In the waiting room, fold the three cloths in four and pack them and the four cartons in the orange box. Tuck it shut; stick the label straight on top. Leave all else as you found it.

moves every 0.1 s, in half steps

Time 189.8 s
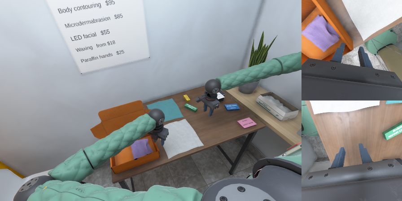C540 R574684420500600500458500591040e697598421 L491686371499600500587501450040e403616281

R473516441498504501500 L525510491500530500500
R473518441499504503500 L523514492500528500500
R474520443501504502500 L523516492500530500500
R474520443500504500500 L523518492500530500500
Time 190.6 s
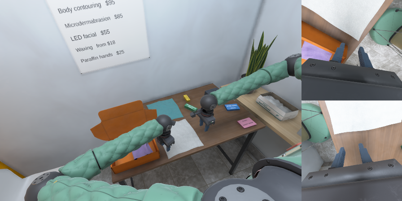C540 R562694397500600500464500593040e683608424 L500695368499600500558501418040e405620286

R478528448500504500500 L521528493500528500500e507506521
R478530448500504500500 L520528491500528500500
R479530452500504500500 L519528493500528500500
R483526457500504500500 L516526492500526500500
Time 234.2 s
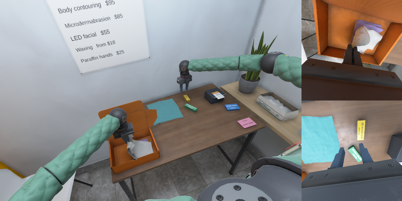C540 R547684492500600500591500542042e657605431 L444680373500600500595500531003e397606257

L531454510499500498500
L533454510
L537454510
L539458510
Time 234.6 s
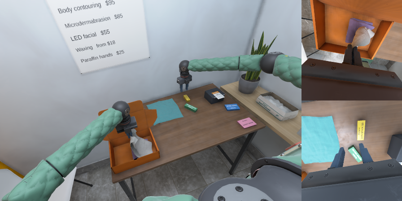C540 R547684492500600500591500542042e657605431 L450671376500600500595500531003e397604261

L540458512
L538458512
L540456512
L540456512
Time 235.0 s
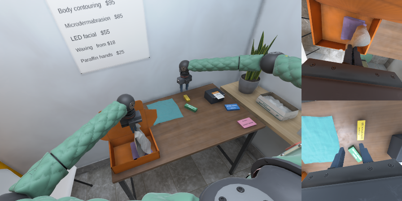C540 R547684492500600500591500542042e657605431 L458663378500600500595500531003e397604267

L539456510
L535456509
L535454509
L537452510
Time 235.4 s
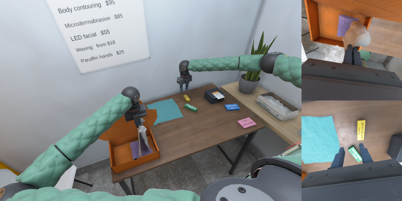C540 R547684492500600500591500542042e657605431 L465655380500600500595500531003e398603273

L537454510
L537458510e507494546
L538458512
L539456514
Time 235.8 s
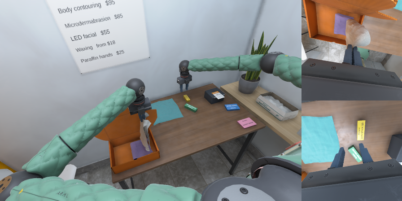C540 R547684492500600500591500542042e657605431 L472646383500600500595500531003e399601280

L543458513
L543458515
L546462516
L548474517
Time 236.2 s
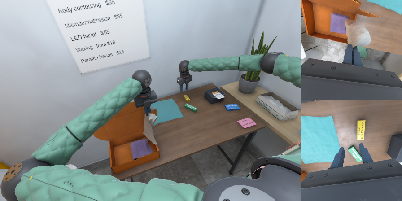C540 R547684492500600500591500542042e657605431 L481638386500600500595500531003e401601290

L548492517
L549510519
L544524518
L531532510e515520531
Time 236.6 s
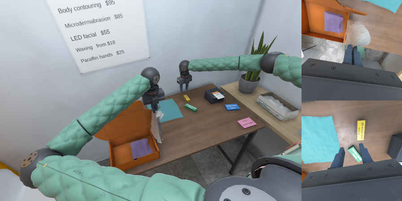C540 R547684492500600500591500542042e657605431 L490640390500600499595500531003e405604299

L516538503e509518514
L508542497
L504544499
L501540497
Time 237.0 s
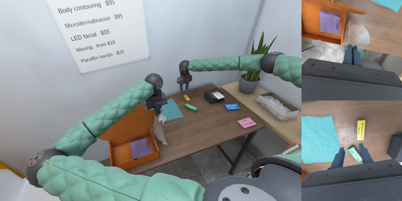C540 R547684492500600500591500542042e657605431 L492649390500600499595500531003e406607299

L502528499
L504514499
hold
hold
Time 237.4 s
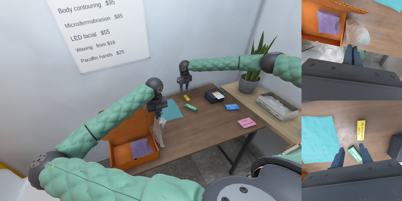C540 R547684492500600500591500542042e657605431 L492653390500600500595500531003e406609299

L501496497
hold
hold
hold
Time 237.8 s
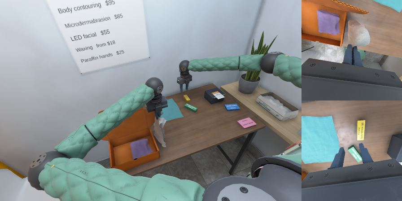C540 R547684492500600500591500542042e657605431 L492653390500600500595500531003e406609299

hold
hold
hold
hold
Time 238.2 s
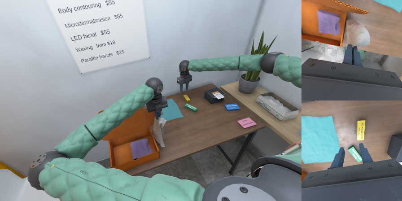C540 R547684492500600500591500542042e657605431 L492653390500600500595500531003e406609299

hold
hold
hold
L493500498
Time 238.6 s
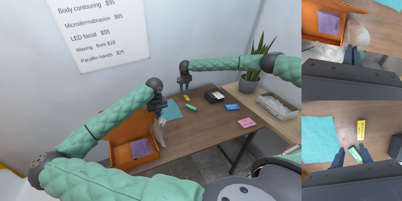C540 R547684492500600500591500542042e657605431 L492653390500600500595500531003e406609299

L487502498
L478506499
L472508499
L465512497501500502500
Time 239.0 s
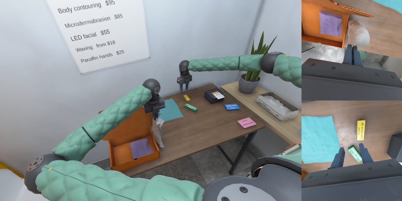C540 R547684492500600500591500542042e657605431 L488655391500600500595500531003e405609296

L465514497
L466516495
L468516492
L469518490
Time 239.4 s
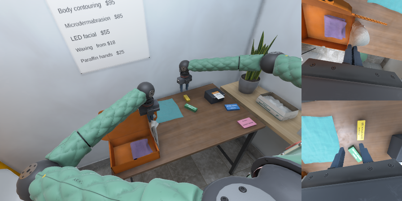C540 R547684492500600500591500542042e657605431 L481658390500600500595500531003e403609290

L471518489
L471520489
L471522489e497502484
L473524490e497504486
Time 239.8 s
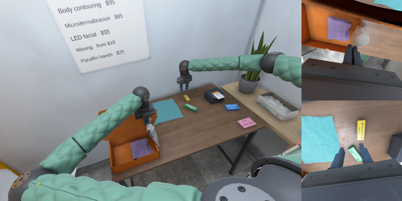C540 R547684492500600500591500542042e657605431 L474663388500600500595500531003e401609284

L473524490e497504486
L475524488
L474524486
L475524488
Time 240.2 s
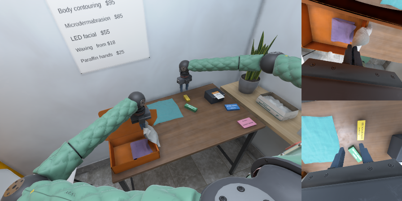C540 R547684492500600500591500542042e657605431 L467669386500600500595500531003e400609279

L473524488
L474524486
L474522486
L472522486
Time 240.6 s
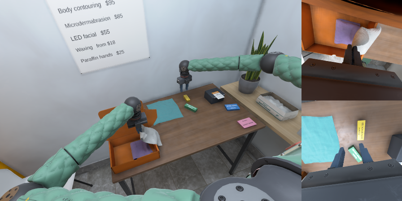C540 R547684492500600500591500542042e657605431 L461675383500600500595500531003e399610273

L473522488
L475522488
L474522486
L471520485
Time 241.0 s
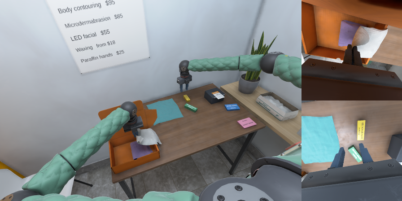C540 R547684492500600500591500542042e657605431 L455680381500600500595500531003e399610268

L472520486
L474518486
L473518484
L471518483e499498490
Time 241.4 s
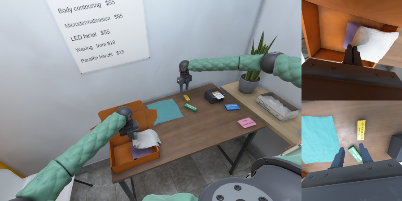C540 R547684492500600500591500542042e657605431 L449685378500600500595500531003e398610263

L471516483e499496490
L471514483
L471512483
L471510483
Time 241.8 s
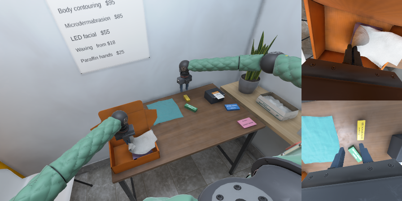C540 R547684492500600500591500542042e657605431 L442688375500600500595500531003e398608259

L473508482
L480506486
L486502490
hold
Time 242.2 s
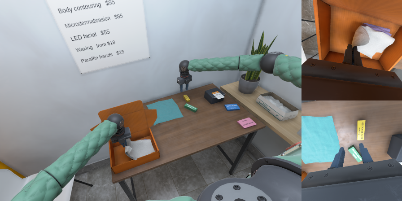C540 R547684492500600500591500542042e657605431 L437690372500600500595500531003e397607255

L499496498
hold
hold
hold
R501496485500494500496
